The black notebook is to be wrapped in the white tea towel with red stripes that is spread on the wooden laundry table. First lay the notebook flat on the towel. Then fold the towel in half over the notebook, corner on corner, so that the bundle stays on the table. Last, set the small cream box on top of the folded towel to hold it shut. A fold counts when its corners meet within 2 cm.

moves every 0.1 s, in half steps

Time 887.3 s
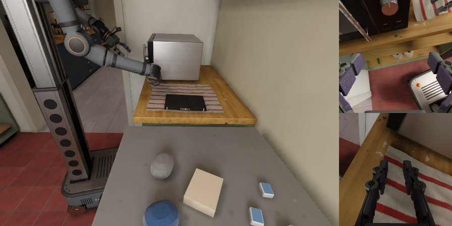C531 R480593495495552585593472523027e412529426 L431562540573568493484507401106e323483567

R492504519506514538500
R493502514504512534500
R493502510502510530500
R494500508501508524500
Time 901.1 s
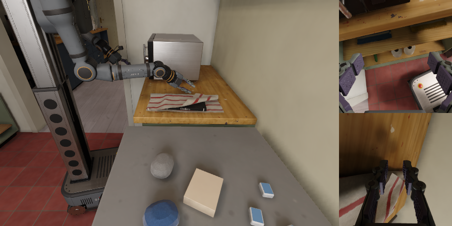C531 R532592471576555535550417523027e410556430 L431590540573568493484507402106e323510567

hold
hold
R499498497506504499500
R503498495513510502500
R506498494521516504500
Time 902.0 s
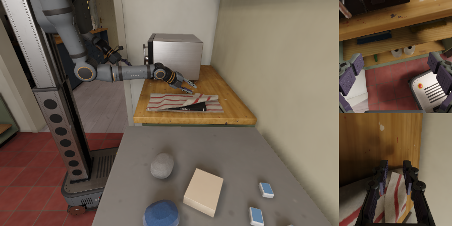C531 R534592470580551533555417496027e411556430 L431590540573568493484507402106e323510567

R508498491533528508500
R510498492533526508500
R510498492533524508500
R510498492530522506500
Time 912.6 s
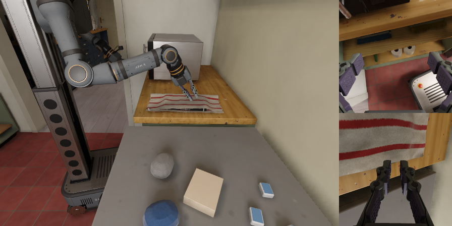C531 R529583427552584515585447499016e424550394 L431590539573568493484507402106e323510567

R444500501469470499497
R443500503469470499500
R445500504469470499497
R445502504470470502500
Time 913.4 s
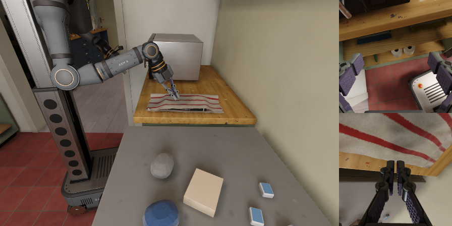C531 R508584428549587502575457550002e408554398 L431590540573568493484507402106e323510567

R441508502472468506495
R441510502474468507500
R440512503473468508500
R438514502474468509500
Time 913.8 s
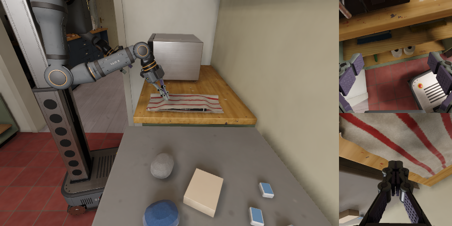C531 R497586429545589497564470571000e398555404 L431590540573568493484507402106e323510567

R438516502475466512500
R440520501477466513500
R441522502477468513500
R450522503478470514500
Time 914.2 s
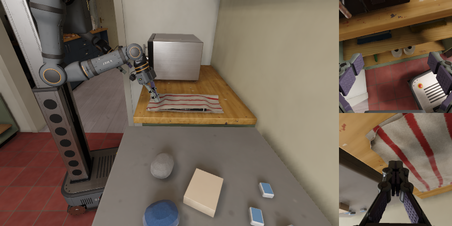C531 R486590429539592492549487586000e389555412 L430590540573568493484507402106e323510567

R460518502479474513500
R473514501483478511500
R481512499486482507500
R491506499492488504500
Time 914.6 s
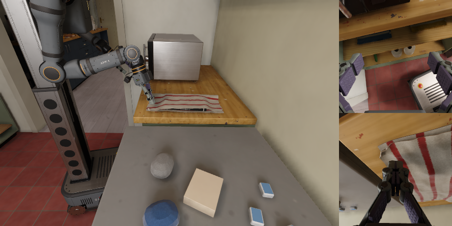C531 R481593429535593487536499593000e384554420 L430590540573568493484507401106e323510567

hold
hold
hold
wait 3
R499500497
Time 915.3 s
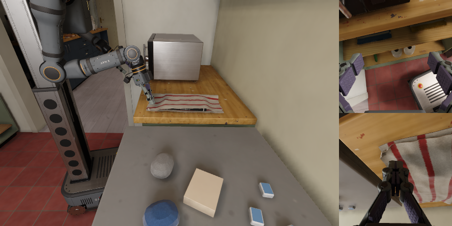C531 R481593429535593487535500594000e384554420 L430590540573568493484507402106e323510567

hold
hold
hold
R499500497
R498504496
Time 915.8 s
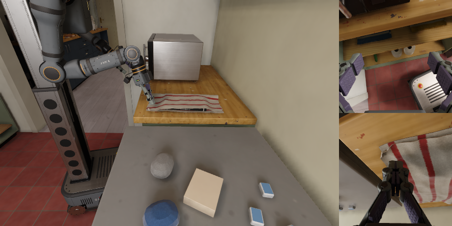C531 R481593429535593487535500594000e384554420 L430590540573568493484507402106e323510567

R499510494
R497512493
R498512492
R497512493
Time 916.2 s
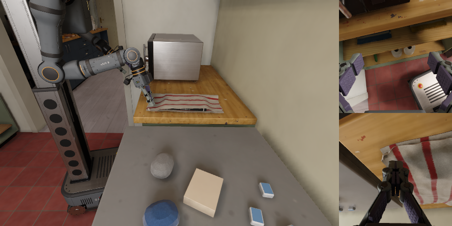C531 R481595428535593487535500594000e383554418 L430590540573568493484507402106e323510567

R499512494
R498512496
R499512497
R498512499
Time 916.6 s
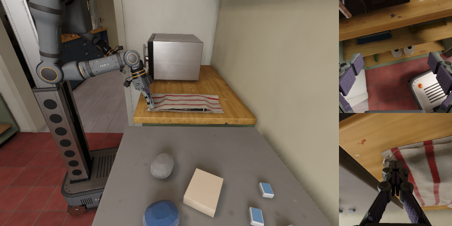C531 R481597428535593487535500594000e383554416 L430590540573568493484507402106e323510567

R498512499
R498510499
R498498499
hold
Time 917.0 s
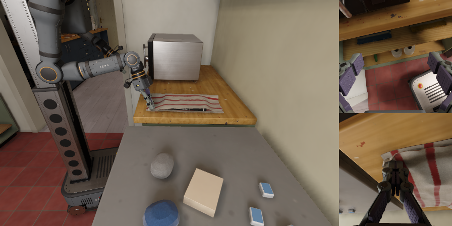C531 R481598428535593487535500594000e383554416 L430590540573568493484507402106e323510567

hold
hold
hold
hold
R499500497500500500514
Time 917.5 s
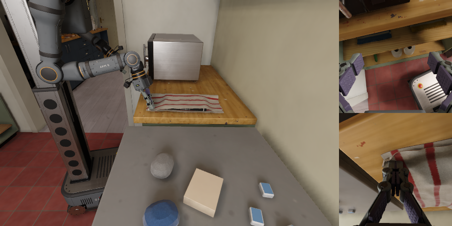C531 R481598428535593487535500594000e383554416 L430590540573568493484507402106e323510567

hold
hold
hold
hold
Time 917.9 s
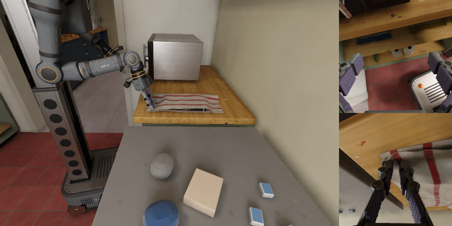C531 R481598428535593487535500594013e383554416 L430590540573568493484507402106e323510567

hold
R499502497500500500510
hold
R498502496
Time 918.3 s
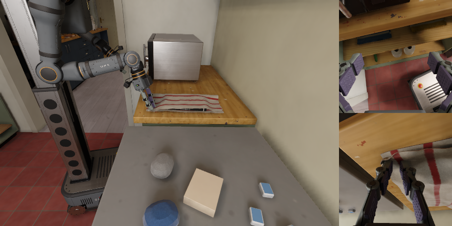C531 R481598428535593487535500594022e383554416 L430590540573568493484507402106e323510567

hold
R498502496500500500508
hold
R498502496
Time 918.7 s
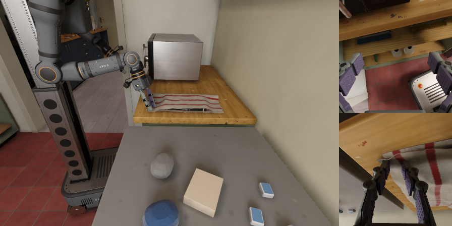C531 R481598427535593487535500594030e383554415 L430590540573568493484507402106e323510567

R497502493
R497502493
R497496493
R499488494
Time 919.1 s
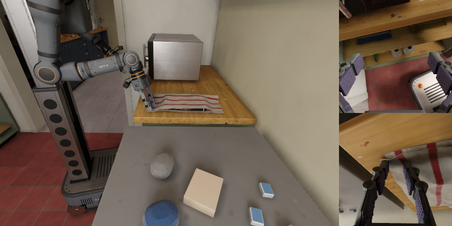C531 R481598427535593487535500594031e383554414 L430590540573568493484507402106e323510567

R499474497
R499458497
R498462499
R498478499
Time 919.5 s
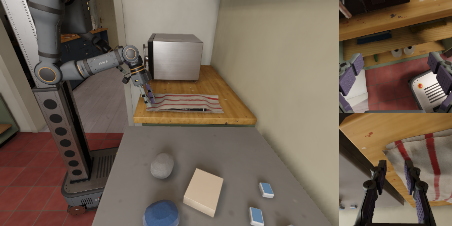C531 R480592426535593487535500594032e383554414 L430590540573568493484507402106e323510567

hold
hold
R502492494498492499500
R505486489496484499500
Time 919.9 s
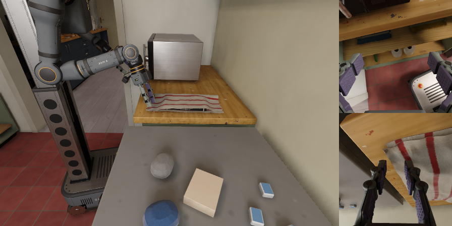C531 R481591426535593488533500595032e384554413 L430590540573568493484507402106e323510567

R509478479491474499500
R512474472488470499500
R514470461484466499500
R517468453479466498500
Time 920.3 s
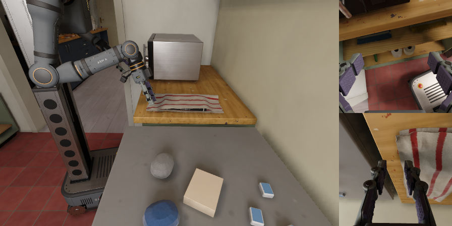C531 R483586421538591487514508599032e387553402 L430590540573568493484507402106e323510567

R519472450476464501500
R522476450473466501500
R522478450474466502500
R520480448473466504500
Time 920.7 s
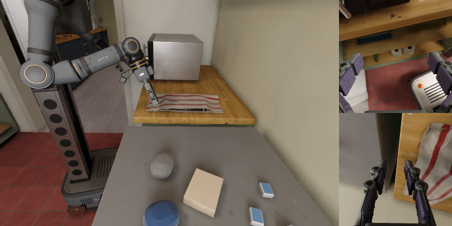C531 R487582412541589481492524597032e394549385 L430590540573568493484507402106e323510567

R518482447472466506500
R518486447471468507500
R521486447473468508500
R521488447472468510500
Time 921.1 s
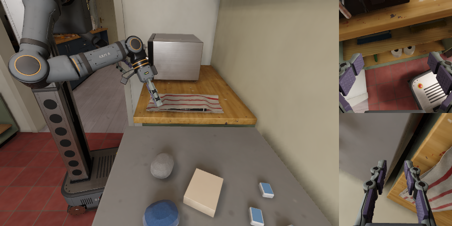C531 R491579402542587474470540587032e401540371 L430590539573568493484507402106e323510567

R521488447473468511500
R521490447472470513500
R519490446474470514500
R519490446473470516500
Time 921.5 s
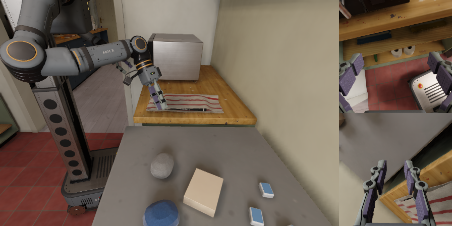C531 R495578392540586468451550571032e407531362 L431590539573568493484507402106e323510567

R520492444474468517500
R522492445476468518508
R520494444476470518500
R520494444478470519515
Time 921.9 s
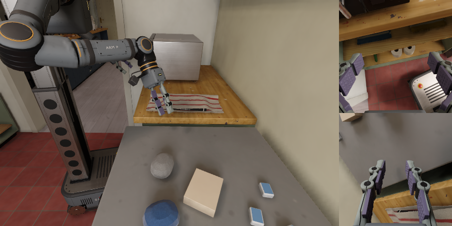C531 R499577383538585463434553554036e413521355 L431590539573568493484507402106e323510567

R520494444478468519500
R522494442479468520507
R520498444479468520500
R520498444481468521509
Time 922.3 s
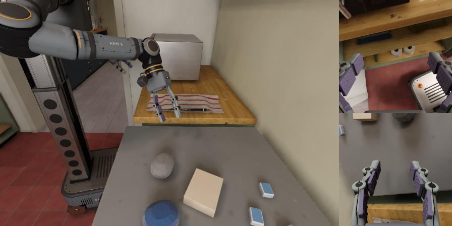C531 R503577371535584459417548529055e417512351 L431590539573568493484507402106e323510567

R520498444481468521500
R522498442483466522509
R523500443484466521500
R523500443484466521509
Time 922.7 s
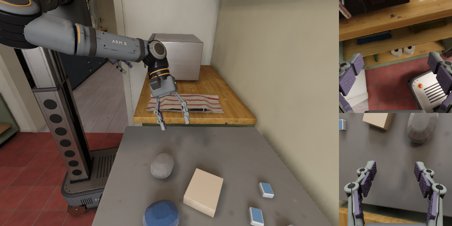C531 R508577360532584457407538505070e420506350 L431590539573568493484507402106e323510567

R520502444487466520500
R520504444487464520510
R520506444488462518500
R523506443488462518509
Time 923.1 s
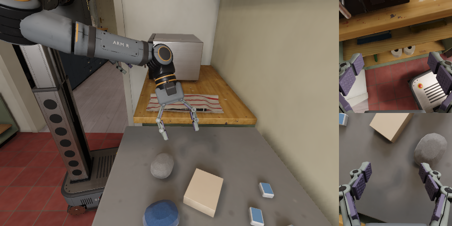C531 R512578350531585457405525480085e421505349 L431590539573568493484507402106e323510567

R522506445489462517500
R521508447490462515508
R521508447489460512500
R520508448489458509509
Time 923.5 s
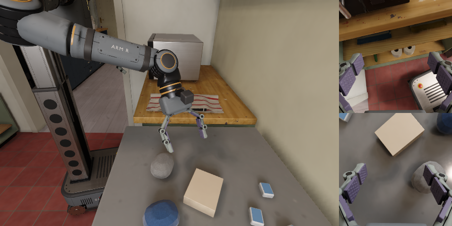C531 R517580340533585460411514456097e422505350 L431590539573568493484507402106e323510567

R520510451490458508500
R520510451489458505506
R519514453489458502500
R519516450488458499500
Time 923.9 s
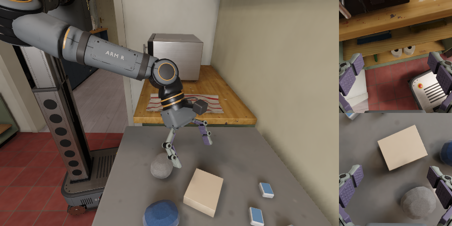C531 R521583330541584464426507433106e422505350 L431590539573568493484507402106e323510567

R518520452488458497500
R516520455488460497500
R512518467489464495500
R510514478489470495500
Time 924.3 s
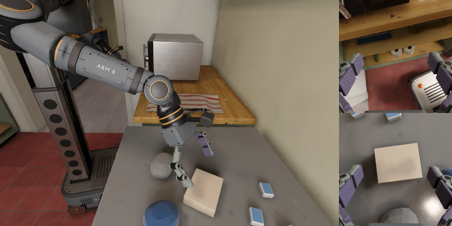C531 R524586323549581469443503418106e421509351 L431590539573568493484507402106e323510567

R507510486490474493500
R505508489490478493500
R502504494493486496500
hold
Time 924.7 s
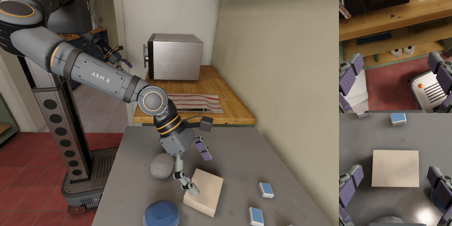C531 R525589320557578472456500410106e420511351 L431590539573568493484507402106e323510567

hold
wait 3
R498496503
R497496505
hold
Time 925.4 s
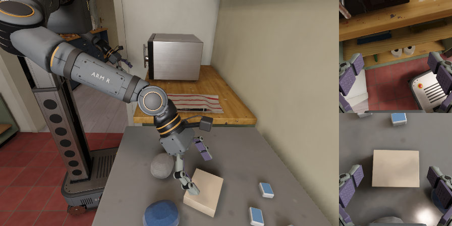C531 R525588321557578472456500410106e420511351 L431590539573568493484507402106e323510567

hold
hold
R501512498
R506530494500498500500
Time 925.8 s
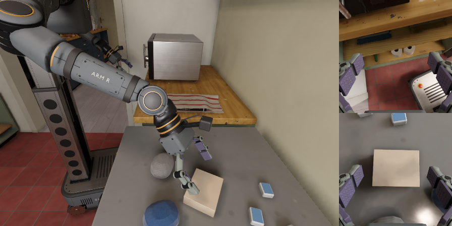C531 R525589321557578472456500410106e420511352 L431590539573568493484507402106e323510567

R510550492
R512558493
R512556496
R509546497
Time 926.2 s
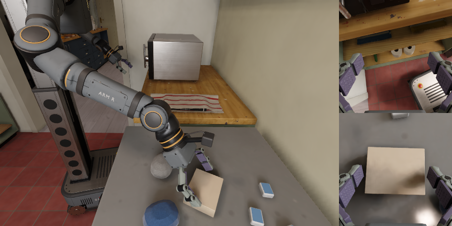C531 R527599319557578473457500410106e424523359 L431590539573568493484507402106e323510567

R506526499
hold
hold
R497496501500500500490
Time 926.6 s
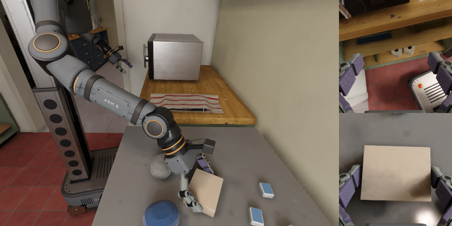C531 R528603319557578473457500410106e427526363 L431590539573568493484507402106e323510567

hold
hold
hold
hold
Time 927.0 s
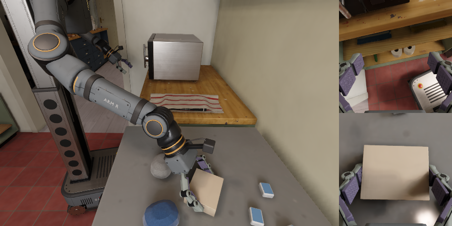C531 R528603319557578473457500410098e427526363 L431590539573568493484507402106e323510567

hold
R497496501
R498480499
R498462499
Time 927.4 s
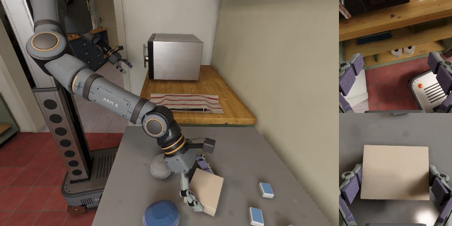C531 R528601319557578473457500410098e426526362 L431590539573568493484507402106e323510567

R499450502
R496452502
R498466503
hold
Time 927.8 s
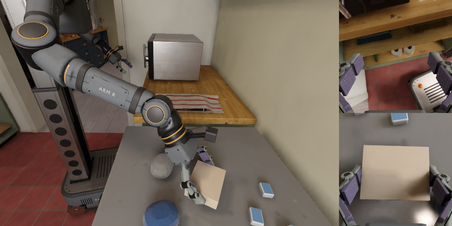C531 R528594319557578473457500410099e424520357 L431590539573568493484507402106e323510567

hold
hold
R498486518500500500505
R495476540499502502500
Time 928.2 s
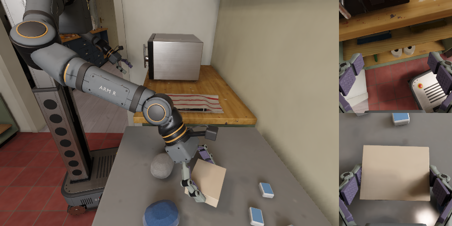C531 R528593321557578473457500410100e423520357 L431590539573568493484507402106e323510567

R494466573498498503500
R494464599499494504500
R495466616501488503500
R495472626501486503500
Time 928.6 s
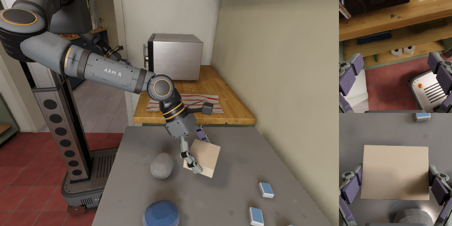C531 R528587338556579474460498408098e420514353 L431590539573568493484507402106e323510567

R495480631502486501500
R495482631502486501500
R495486631503486499500
R495488631501484498500
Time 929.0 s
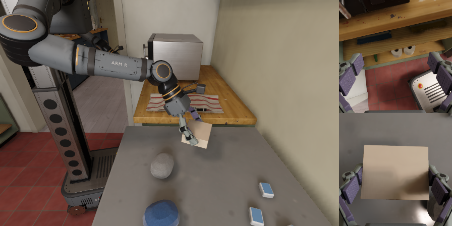C531 R527585359557579479467498406097e418517354 L431590539573568493484507402106e323510567

R496490632502484497500
R496492632502484497500
R495494631502486497500
R495498631501484498500
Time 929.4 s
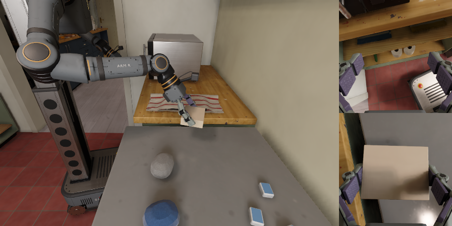C531 R526584386561578485477499403097e416532364 L431590539573568493484507402106e323510567

R495500631501484498500
R496502632501484498500
R495504631501486498500
R495506631501486498500
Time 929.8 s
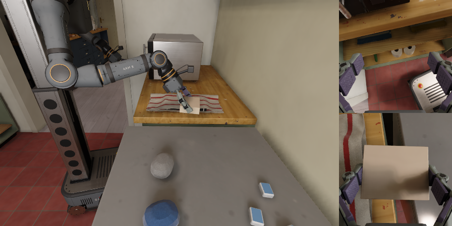C531 R526585410562578491487499401097e414548385 L431590539573568493484507402106e323510567

R493510630503486499500
R494514628503486499500
R493520625504488501500
R493524618504490501500
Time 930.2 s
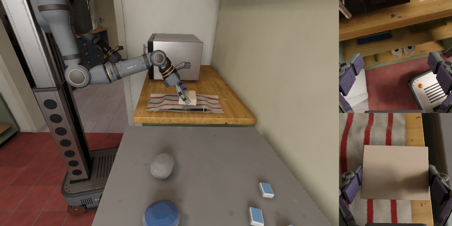C531 R525588434563578497495501400097e412556411 L431590540573568493484507401106e323510567

R495528598
R496528572500496500500
R495528540
R497524515498502499510
